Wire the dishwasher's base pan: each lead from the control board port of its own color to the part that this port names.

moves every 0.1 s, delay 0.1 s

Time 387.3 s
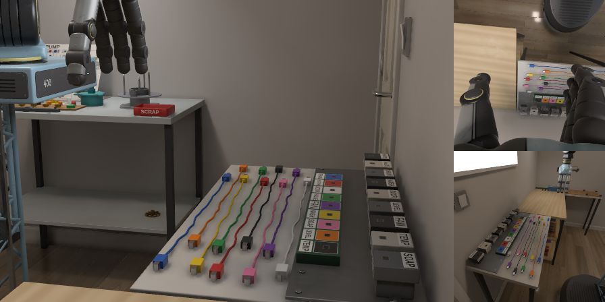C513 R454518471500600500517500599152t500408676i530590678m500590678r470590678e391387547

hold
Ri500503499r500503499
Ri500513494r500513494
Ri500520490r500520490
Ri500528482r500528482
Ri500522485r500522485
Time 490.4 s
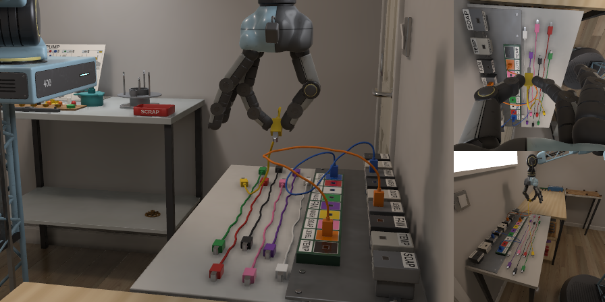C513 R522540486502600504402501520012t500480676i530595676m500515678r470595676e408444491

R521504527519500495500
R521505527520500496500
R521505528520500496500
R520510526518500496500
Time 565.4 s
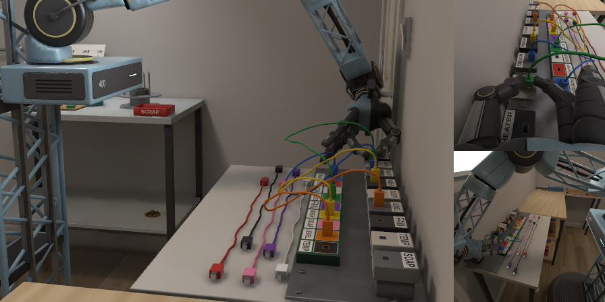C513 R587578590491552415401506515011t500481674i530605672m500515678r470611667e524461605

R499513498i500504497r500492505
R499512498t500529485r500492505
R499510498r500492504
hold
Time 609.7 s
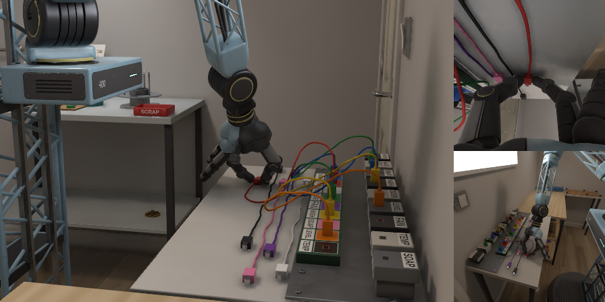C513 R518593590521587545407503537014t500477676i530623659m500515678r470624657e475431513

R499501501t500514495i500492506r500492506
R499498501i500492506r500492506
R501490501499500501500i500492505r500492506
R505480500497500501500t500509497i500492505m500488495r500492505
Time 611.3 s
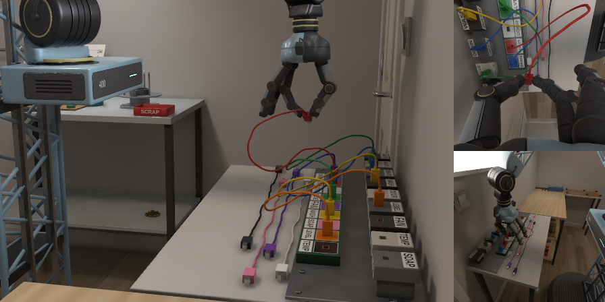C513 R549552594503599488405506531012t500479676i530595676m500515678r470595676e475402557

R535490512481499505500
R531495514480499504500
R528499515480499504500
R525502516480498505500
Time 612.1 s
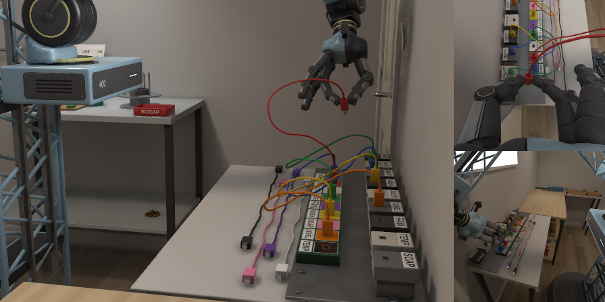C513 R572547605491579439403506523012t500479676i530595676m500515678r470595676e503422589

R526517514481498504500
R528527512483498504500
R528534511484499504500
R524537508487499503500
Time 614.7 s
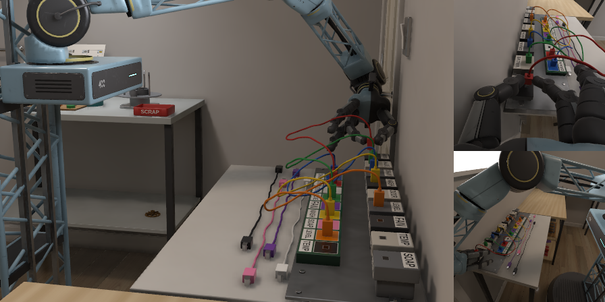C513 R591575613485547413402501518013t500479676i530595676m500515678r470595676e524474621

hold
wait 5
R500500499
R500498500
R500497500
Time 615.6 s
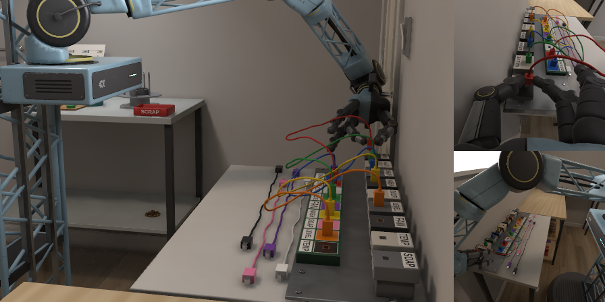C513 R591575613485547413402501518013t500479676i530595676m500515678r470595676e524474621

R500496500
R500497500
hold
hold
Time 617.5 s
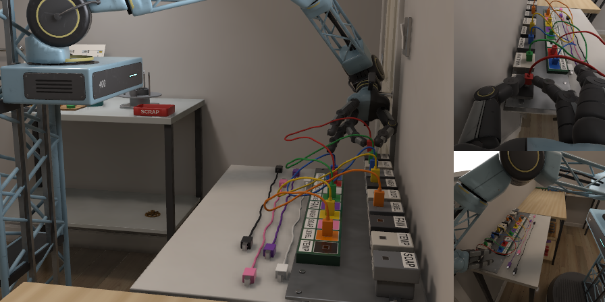C513 R590575612487553416401502516013t500479676i530595676m500515678r470595676e524469617

R499501499
hold
Rt500507498m500490496
hold
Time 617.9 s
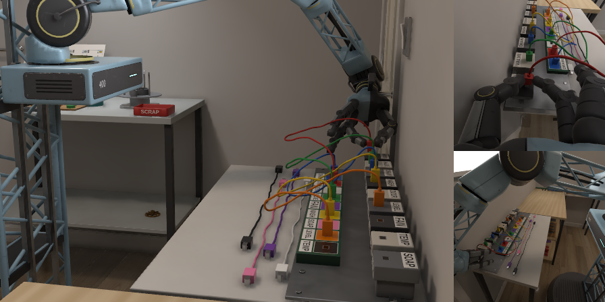C513 R590576612487553416401502516013t500479676i530595676m500515678r470595676e524469617

Rt500508497m500488495
Rt500510497m500486495
Rt500511496m500485494
Rt500512496m500483493r500499500
Rt500515494m500478490r500500501
R501500500t500519492m500473486
R501501501m500472486
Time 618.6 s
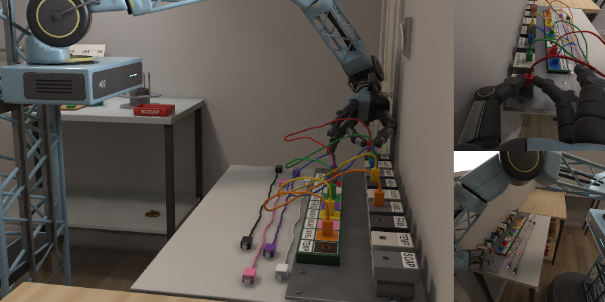C513 R590576612487553416401502516012t500479676i530595676m500515678r470595676e524469617

R502501501t500514495i500499500m500479491r500498500
R502502501t500509497m500487495r500499500
R502503500t500511496m500484494
R501504500t500513495m500481492
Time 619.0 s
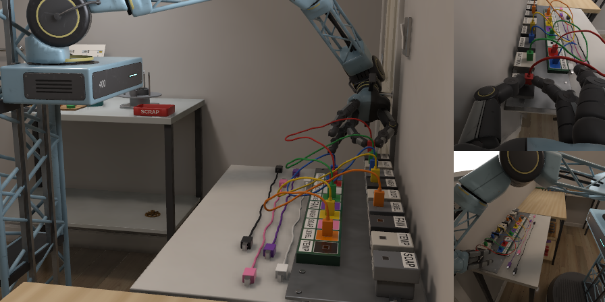C513 R591576613487553416401502516012t500479676i530594676m500515678r470594677e524470618

R500505499t500515494m500478490
R500505498501500500500t500517493i500501500m500476489
Rt500518492m500473487
Rt500519492m500472486
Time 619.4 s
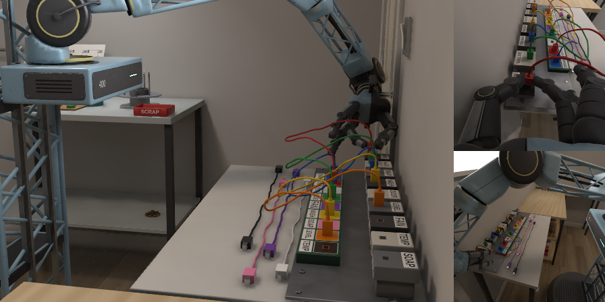C513 R591577613487553416401502516012t500480676i530594676m500515677r470595676e524471618

hold
hold
hold
Rt500517493i500503499m500475488r500503499
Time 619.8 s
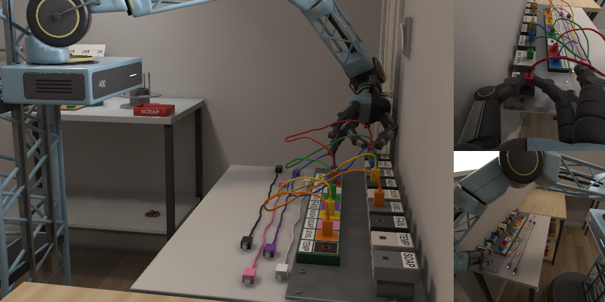C513 R591577612487553416401501516011t500480675i530595676m500515677r470595676e524471618

Rt500509497i500514492m500487495r500514492
Rt500499500i500524485m500502500r500517491
Rt500496501i500522486m500507501r500526482
R500502499t500495500i500515489m500508500r500518487
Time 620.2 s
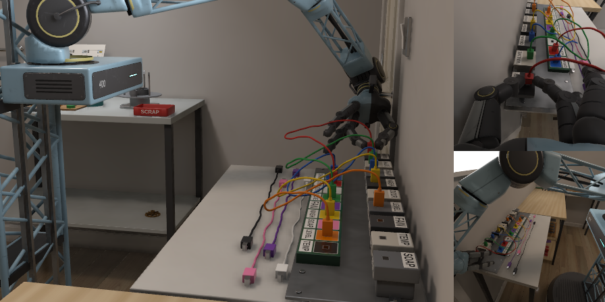C513 R591577613487554417401501516014t500479676i530611667m500517678r470609669e524471618

Ri500510492m500507500r500512490
Rt500496500i500506495m500503500
Rm500500501
R501499499501501499500m500499500
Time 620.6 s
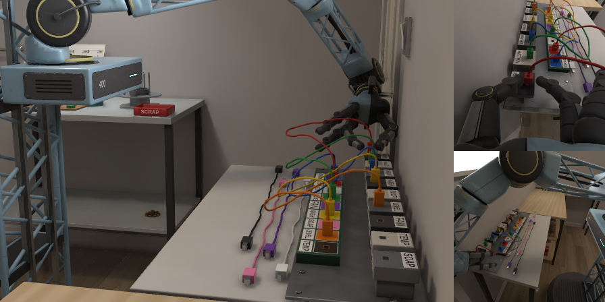C513 R591578612488554417401502516024t500476676i530625657m500523678r470624657e524470618

R501498498503501498500
R501496497506500497500
R501495495509500495500
R501495495509501494500
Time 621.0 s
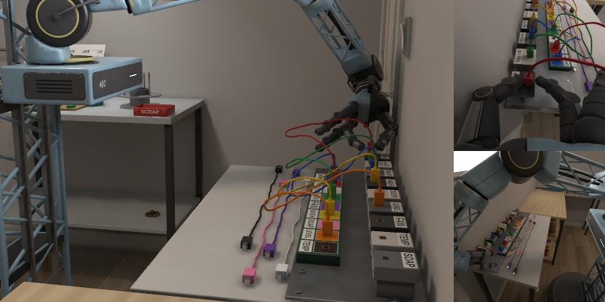C513 R591578612490558420401504515024t500475676i530625657m500522678r470624657e524467615

R501496496508501495500
R501497498506501497500
hold
hold
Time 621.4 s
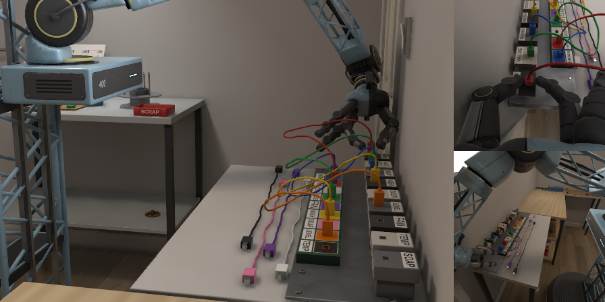C513 R591577611493566425402509516024t500475676i530625657m500522678r470624657e522459609

R501499499500500500500
hold
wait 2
Rt500503500m500497500
Rt500505500m500495500
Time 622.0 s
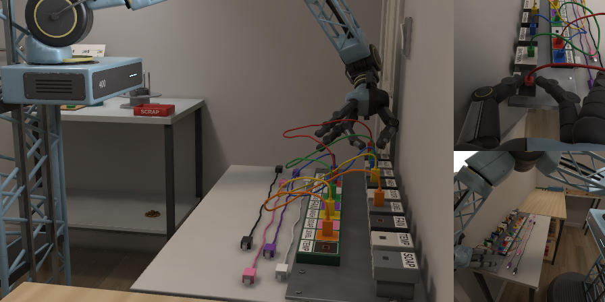C513 R591577611494566426402509516024t500475676i530625657m500522678r470624657e522459609

hold
Rt500505500m500495500
R500500500t500505500m500501500
Rt500505498i500499501m500491497r500499501
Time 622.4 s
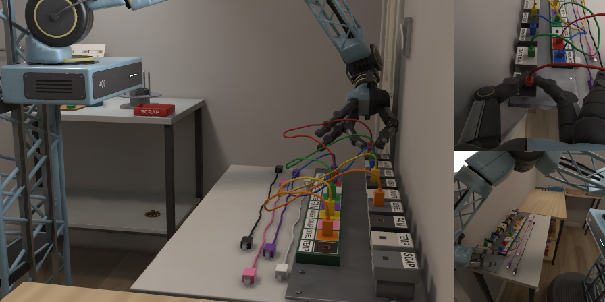C513 R591576611494566426402509516016t500479676i530625657m500519678r470624657e522459609

Rt500518492i500495504m500472487r500495505
Rt500528486i500493506m500457476r500493506
R500501500t500531484i500493506m500453471r500493506
R500502499t500530484i500492506r500492506
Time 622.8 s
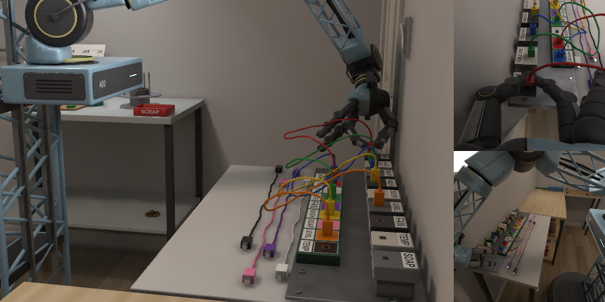C513 R591577611493566426402509516012t500482675i530622659m500517678r470623659e522459609

R500504499i500492506r500492506
R500507499i500492506r500492506
R500509498i500492505r500492505
R499512498i500492505r500492505
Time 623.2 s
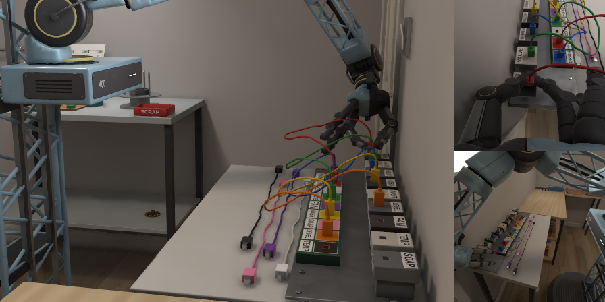C513 R591577611493566425402509517011t500483675i530612667m500517677r470612667e523459609

R499513498i500493504r500493504
R499512498i500492504r500493504
R499510498
Ri500494503r500495502
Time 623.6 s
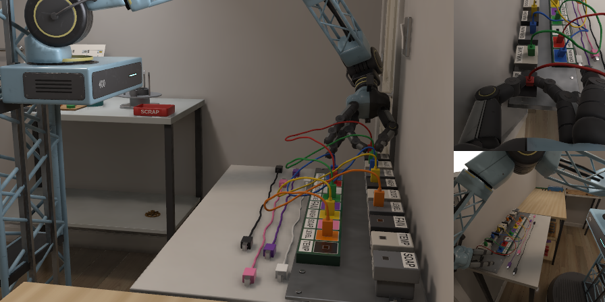C513 R591578610493566425402509517011t500482675i530603672m500516677r470603673e523461609

Ri500494503
Rr500497501
Rr500496502
hold
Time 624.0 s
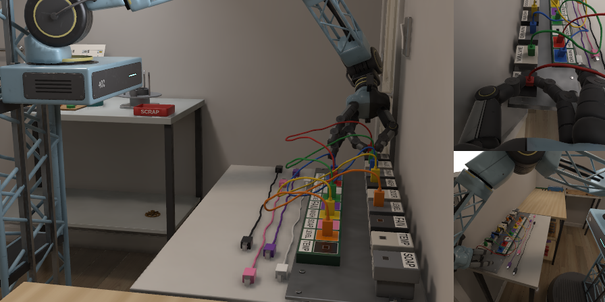C513 R591578610493566425402509517011t500482675i530596676m500516677r470598675e523461609

hold
R499508499
R499506499
R499503500
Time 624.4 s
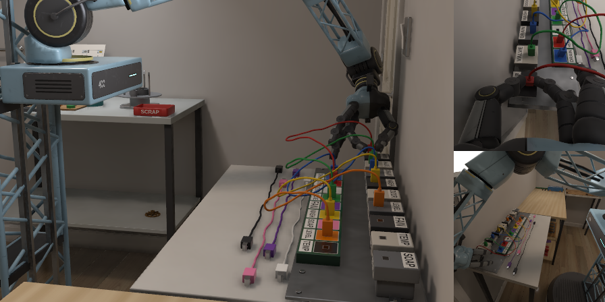C513 R591578610493566425402509517011t500482675i530595676m500516677r470595677e523461609

R499500500
R500499500
hold
R500499500
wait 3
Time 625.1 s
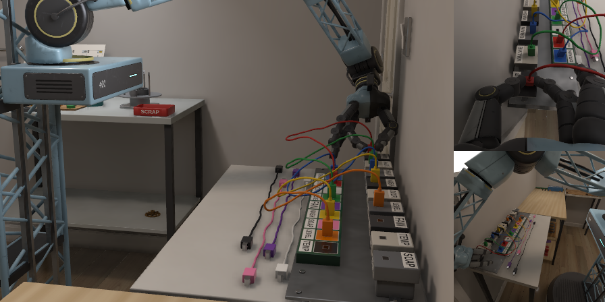C513 R591578610493567426402508517011t500482675i530595676m500516677r470595677e523460609

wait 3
R500498500
hold
hold
Rt500527487i500502499m500459476r500503498
R500498501t500513494i500514492m500476489r500514492
Rt500497500i500524486m500499499r500524486
Rt500491501i500522486m500508501r500521487
Rt500491501i500516489m500509501r500516489
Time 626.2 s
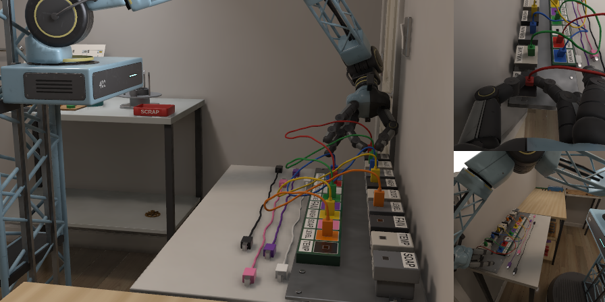C513 R591578611493567426402508517015t500480675i530612667m500518678r470612667e523460609

Rt500491501i500506495m500509501r500507494
Rm500504500r500505496
Rt500493501i500505496m500501500r500505496
R501498501t500493500i500504496m500499500r500505496
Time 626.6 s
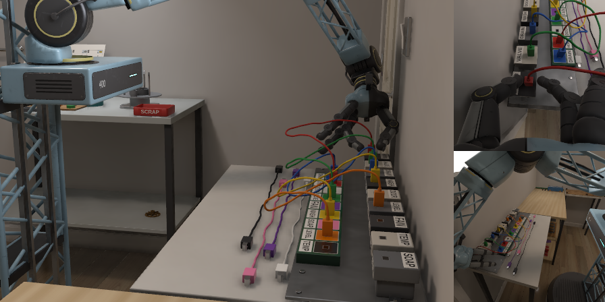C513 R591578611494566426402509516028t500475676i530621660m500526678r470621661e523459609

R502497502
R502493504i500503497m500499500
R503487507i500505496
R504479510i500503497
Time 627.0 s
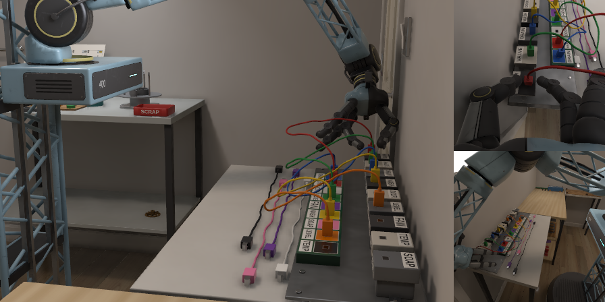C513 R591576612494566425402509516030t500472676i530621660m500525678r470625657e522459609

R504472511i500503497
R503464510
R501457507501502500500t500497501
R496456504504501500500
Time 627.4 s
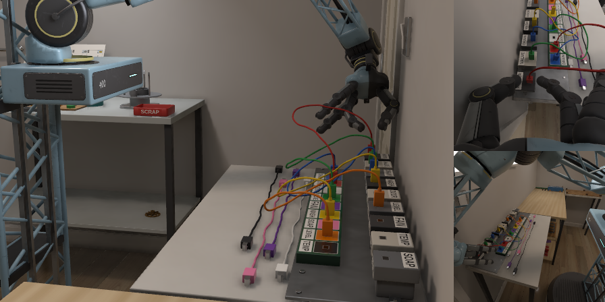C513 R591563616494566425402509516031t500471676i530624657m500525678r470625657e520453610

R489459501507501499500
R479467500512500499500t500502500
R470478501516500499500t500503500
R463488500518499499500
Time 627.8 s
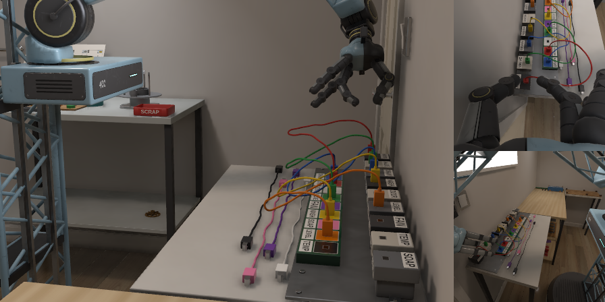C513 R586548617496575434402509517032t500470676i530625657m500525678r470625657e513437604

R459495499519499499500
R456498500520500499500t500502500
R455500500520500499500
R455500499521499499500
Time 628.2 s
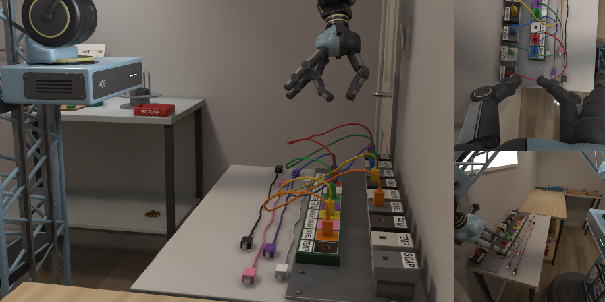C513 R569547618499590456402507517029t500473676i530625657m500525678r470625657e501419588

R456500499521499499500
R457501499521499499500
R459506500521499499500
R462513500521499499500
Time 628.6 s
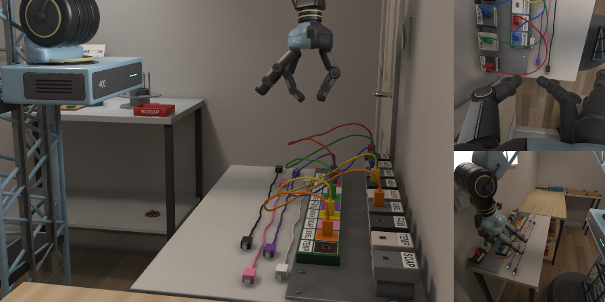C513 R551547618502598482402505517028t500473676i530625657m500525678r470625657e486406573

R466520500521499499500
R470527500520499498500
R473532501520499498500
R474535501521499498500
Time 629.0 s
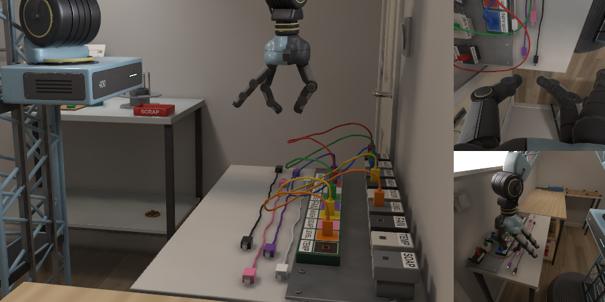C513 R539554618505600506401504516028t500474676i530625657m500525678r470625657e477403558

R475536501521499498500
R477537500520499498500
R478538501519499498500
R485538500516499499500
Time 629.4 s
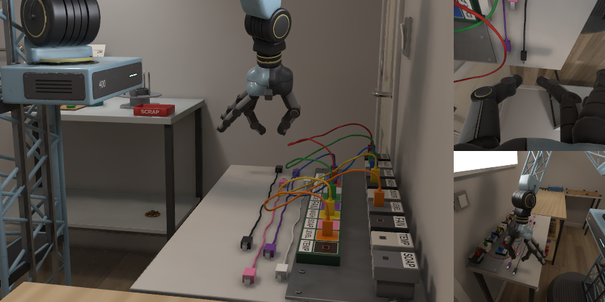C513 R528571619508593536401502516028t500474676i530625657m500525678r470625657e479414538

R495534499512499499500
R507528498507499499500
R517519497503500500500
R520511496
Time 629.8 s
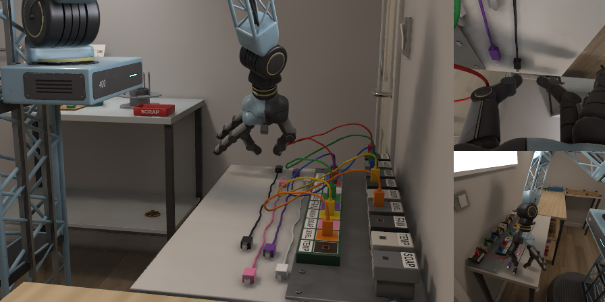C513 R527584619508587549401501514028t500474676i530625657m500525678r470625657e485433522

R517505496
R510501498
hold
R501500500
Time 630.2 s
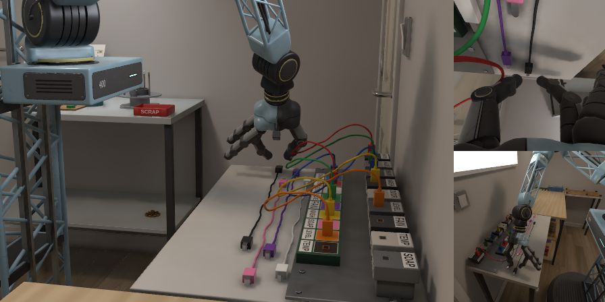C513 R534586618508587549401501515028t500474676i530625657m500525678r470625657e487440518

R500500500
hold
hold
R500505500
R500510499
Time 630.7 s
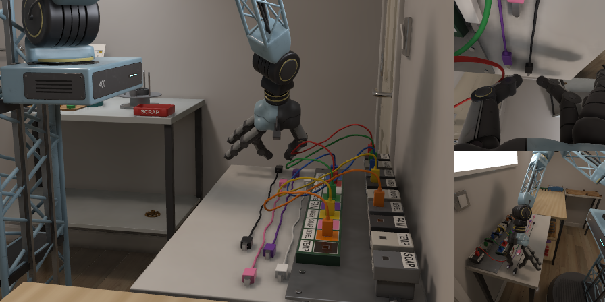C513 R534586618508587549401501515028t500474676i530625657m500525678r470625657e487440518

R500514499
R500515500
R500513500
R500509500
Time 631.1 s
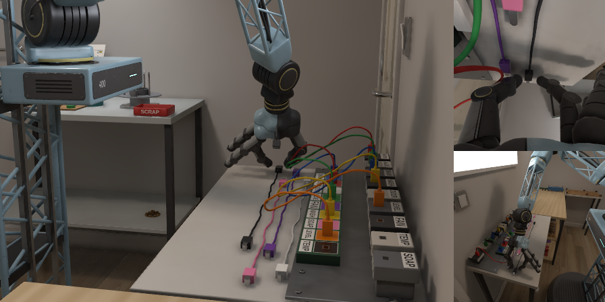C513 R534592618508587549401501515028t500474676i530625657m500525678r470625657e490443519

R499505500
R500504500
hold
Rt500499500
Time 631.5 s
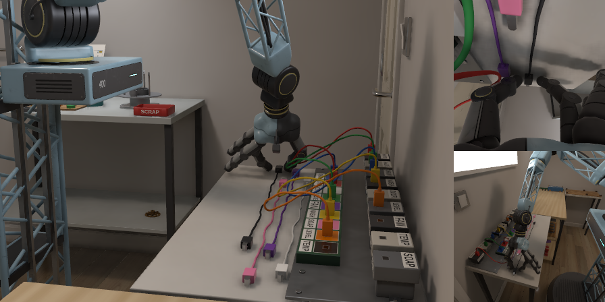C513 R534593618508587549401501515028t500474676i530625657m500525678r470625657e492444520

hold
hold
Rt500498500
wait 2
Rt500503500m500496500
Rt500504500m500495500
R500501499500501500500m500495500
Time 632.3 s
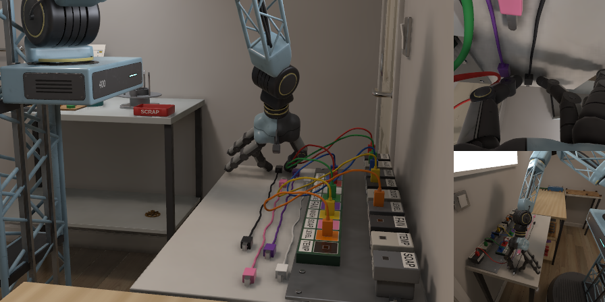C513 R534593618508587549401501515026t500474675i530625657m500523678r470625657e492444520

Rt500504500m500495500
Rt500504500m500495500
Rt500504500m500495500
Rt500504500m500495500
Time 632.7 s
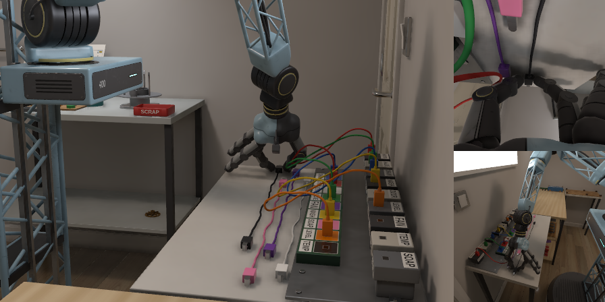C513 R534593617509587549401502516017t500477676i530625657m500518678r470625657e492443521

Rt500505500m500499500
Rt500505498i500498501m500493497r500498501
R499502501t500510497i500493506m500485494r500494505
Rt500513495i500493506m500479491r500493506
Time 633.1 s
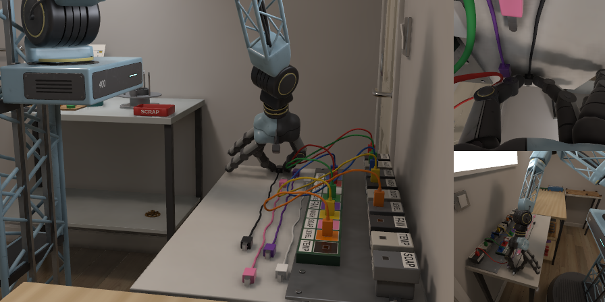C513 R534593617509587549401502516015t500478676i530624657m500516679r470624657e492443521

Rt500513495i500492506r500492506
R499500500i500492506r500492506
R499497500i500492506r500492506
R500489499499500501500i500492505r500492505
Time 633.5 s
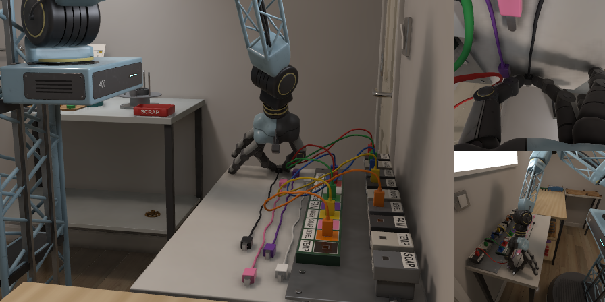C513 R534593617509587549401502516012t500479676i530615665m500514678r470614665e492443521

R502478497497500501500t500509497i500492505m500487495r500492505e489482502
R503467493495500501500t500506498i500492505m500492497r500492505e483470507
R504457490492499502500i500492505r500492505
R505450488489499503500i500492505m500490496r500492505
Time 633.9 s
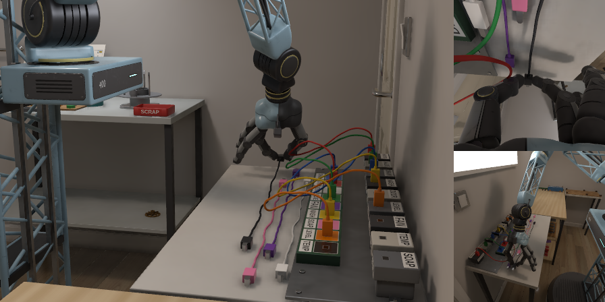C513 R535583615508589544401501516013t500479676i530605671m500515678r470605671e487436522

R507446486487500503500t500508497i500492504m500488495r500493504
R508446484486500503500t500509497m500486495
R508447481485500503500t500510496m500484493
R509452476485500504500t500512496i500498501m500482493
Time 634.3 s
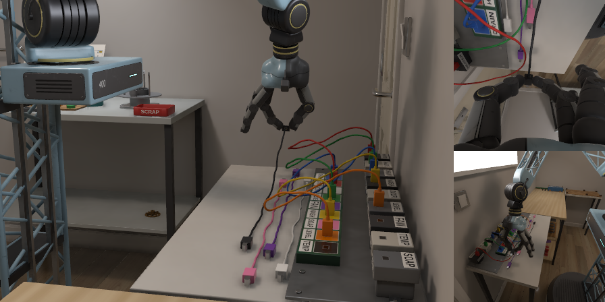C513 R537561609505596527401500515013t500479676i530597676m500515678r470598675e476417529

R509460469484500504500t500513495m500481491r500499500
R510468461482500504500m500481492
R512474453481500504500i500499500r500499500
R512479449481500504500r500498501
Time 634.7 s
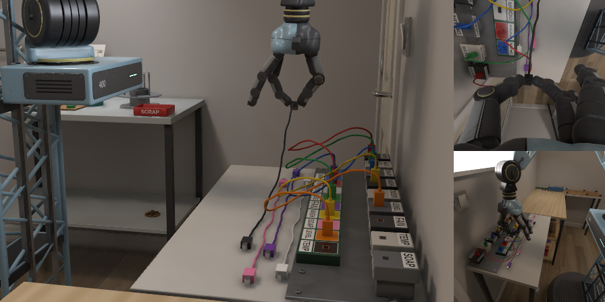C513 R541545595500600504401499515012t500479676i530595676m500514678r470596676e467405539

R511482448481500504500
R509485447481500504500
R506489446481500504500
R503495444483500503500
